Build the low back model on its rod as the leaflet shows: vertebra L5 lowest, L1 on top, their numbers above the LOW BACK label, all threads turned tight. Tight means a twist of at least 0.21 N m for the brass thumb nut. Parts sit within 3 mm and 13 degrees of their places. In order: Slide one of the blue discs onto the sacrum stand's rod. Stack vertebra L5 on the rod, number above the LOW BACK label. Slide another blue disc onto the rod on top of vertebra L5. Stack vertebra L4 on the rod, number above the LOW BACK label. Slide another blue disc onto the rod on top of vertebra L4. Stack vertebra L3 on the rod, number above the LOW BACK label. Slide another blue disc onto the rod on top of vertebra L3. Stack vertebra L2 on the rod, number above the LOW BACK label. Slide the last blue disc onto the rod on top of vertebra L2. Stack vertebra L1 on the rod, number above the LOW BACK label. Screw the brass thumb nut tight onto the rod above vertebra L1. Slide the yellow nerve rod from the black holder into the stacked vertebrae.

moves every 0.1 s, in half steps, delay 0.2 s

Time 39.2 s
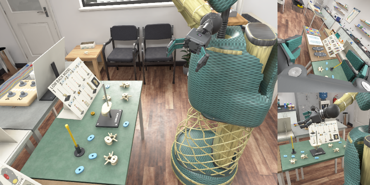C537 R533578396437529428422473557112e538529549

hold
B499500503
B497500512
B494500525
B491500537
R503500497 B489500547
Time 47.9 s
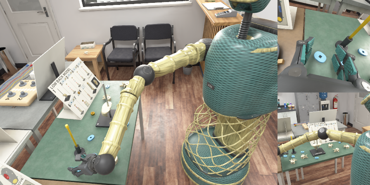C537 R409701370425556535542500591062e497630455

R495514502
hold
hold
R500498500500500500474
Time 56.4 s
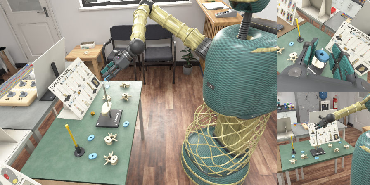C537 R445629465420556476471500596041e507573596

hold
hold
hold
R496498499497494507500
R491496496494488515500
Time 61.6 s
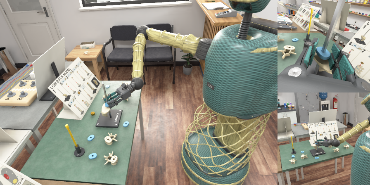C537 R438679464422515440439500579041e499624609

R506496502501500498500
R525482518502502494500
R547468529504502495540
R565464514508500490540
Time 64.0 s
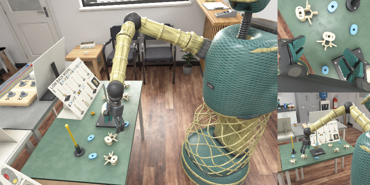C537 R448687418484598485432500573100e483582534

R465542480511498489500
R481528493
R494508500502500501500
hold
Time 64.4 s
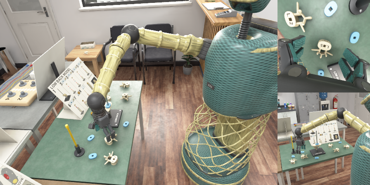C537 R437694412500600499430501572100e479595517

R502498501
hold
hold
R500498500
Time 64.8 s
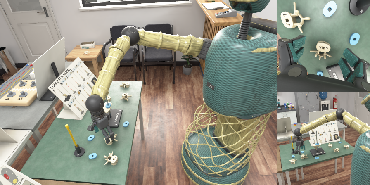C537 R436695412500600500430500572100e479595516

hold
hold
R500500500499502502512
R504498501496510505500
R506498500493520508500
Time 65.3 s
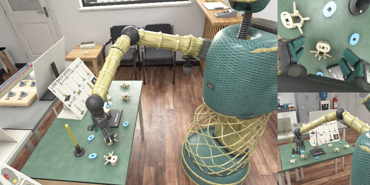C537 R436694412500600500431500572100e479595516

R509496499489526511500
R509496499488528515500
R509496499489530517500
R511496500492532516500
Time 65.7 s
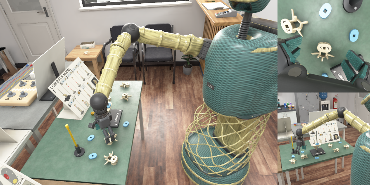C537 R437694412492600494443500582112e480592519

R509496499494530517500
R508496501493530519500
R508496501493530519500
R509496499495530518500
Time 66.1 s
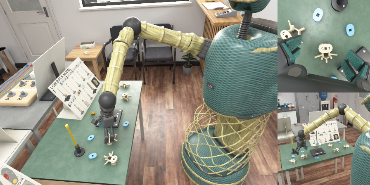C537 R439694411478597491464500593112e483583519

R509496499497530518500
R508496501499530519500
R508496501499532519500
R508498501499532519500
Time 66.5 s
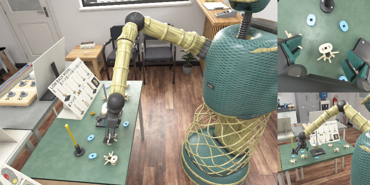C537 R441693412463593495486500599112e488574513

R508496501501530520500
R509496499504530519500
R510496502504530519500
R510496502505530519500
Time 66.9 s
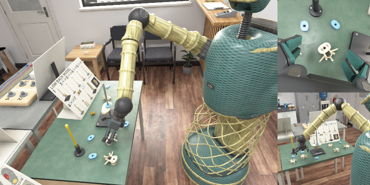C537 R443692412451587503508501600112e494567502

R508496501505530519500
R509496499506530517500
R508496501509532516500
R510498502511532517500
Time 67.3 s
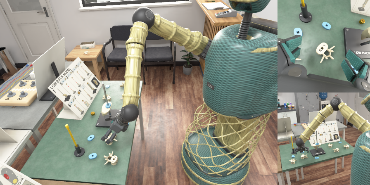C537 R445691412441578520533501594112e500565488

R510498502511530517500
R508498501511530517500
R508496501513530516500
R506500502514530514500
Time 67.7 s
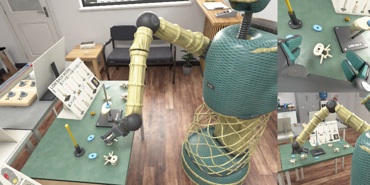C537 R447691413439569539555500584112e505567475

R499518508511524511500
R492532516506516507500
R491524513503506503500
hold
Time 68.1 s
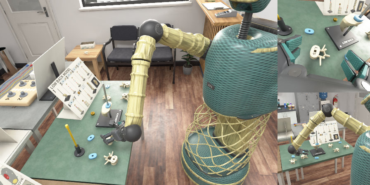C537 R447693414443559557570500571112e508574464

hold
hold
hold
R500502500
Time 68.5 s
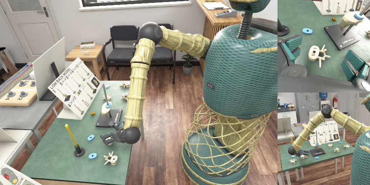C537 R446695415443558558571500570112e507577462

hold
R498500499
hold
hold
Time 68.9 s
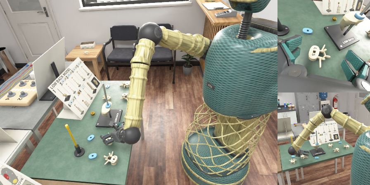C537 R446695415443558558571500570112e507577462

hold
R493518506500500500487
R486536514
R483546517
R486542514
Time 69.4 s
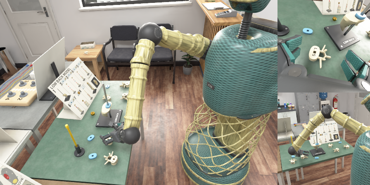C537 R445697416443559558571500570109e507578462

R491536512
R492528510
R494516504
hold
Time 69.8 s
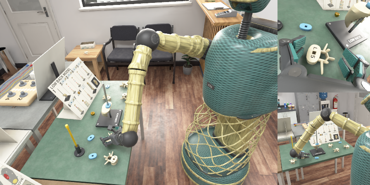C537 R442706419443559558571500570099e503584462

hold
R502498501500500500469
hold
hold
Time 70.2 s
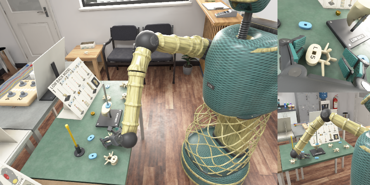C537 R441708419443559558571500570099e503586462

hold
hold
hold
R500472500
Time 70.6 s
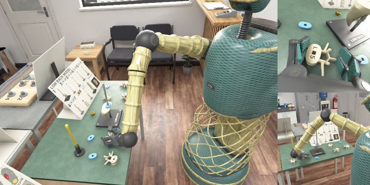C537 R441708420443559558571500570080e503585462

R500442500
R502420505499494502500
R505410515500488500500
R510404525500478500500
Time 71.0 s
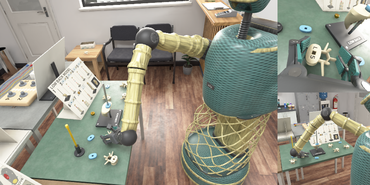C537 R441702420443559558571500570080e504581464

R512404535500470500500
R515404538500466500500
R515408538500464500500
R513412537500464500500
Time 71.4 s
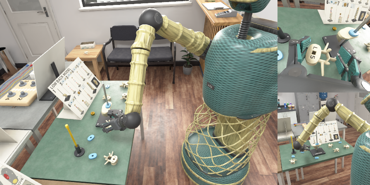C537 R443682425434558547558500581080e510561475

R511414538500464500500e541418593
R509418538500466500500
R507424537501466498500
R503430536501464498500
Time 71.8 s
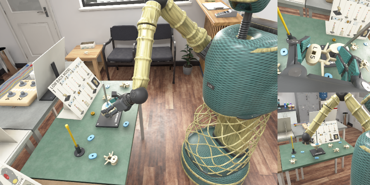C537 R446662433423558527533500594080e518540495

R503436537500464500500
R503440536498464499500
R502446535498464499500
R497450535500464500500
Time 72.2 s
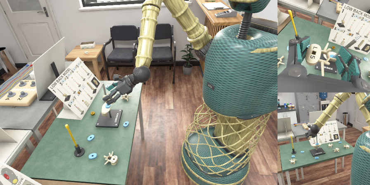C537 R448646441419558505506500600080e525529519

R495456535500464500500e521494613
R494460532500464500500e520500610
R494464532498464499500e518508610
R491470533498464499500e517514605
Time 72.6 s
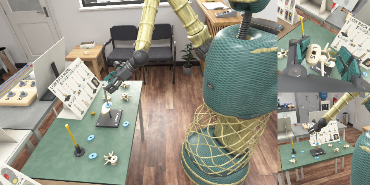C537 R448635449421558482478500598080e530526545

R491472535500462500500e519516595
R489476534500462500500e522512581
R488480532498464499500e526506561
R486484531498464499500e528498539
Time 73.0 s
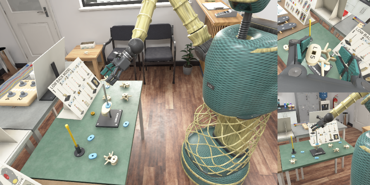C537 R446628457429558461451500587080e535528568

R486486531500464500500e531488514
R483490532500464500500
R481492531500464500500
R481496531500464500500e504492489
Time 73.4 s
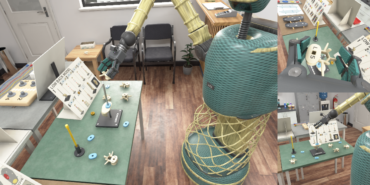C537 R443624464443558442429500570080e541528577

R481498531500464500500
R479504533500464500500
R477508532500464500500
R476512529500464500500
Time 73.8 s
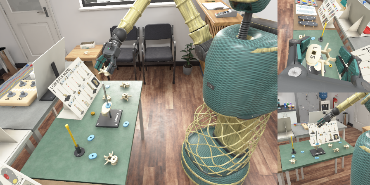C537 R440623472461558428412500548080e542526575

R476514529500466500500
R478520524500470500500
R482524512500476500500
R490516505500486500500
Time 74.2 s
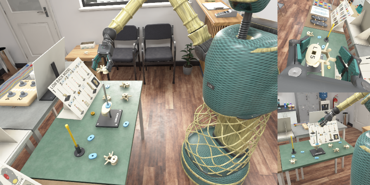C537 R434626479482558421402500522080e534531576

hold
hold
hold
hold
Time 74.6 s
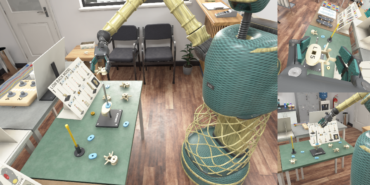C537 R432629481492558419400500510080e528536576

hold
R503498497
hold
hold
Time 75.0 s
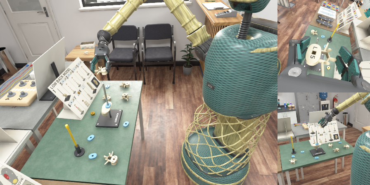C537 R432629481492558419401500510080e529536576

hold
hold
R499500470
R495500440
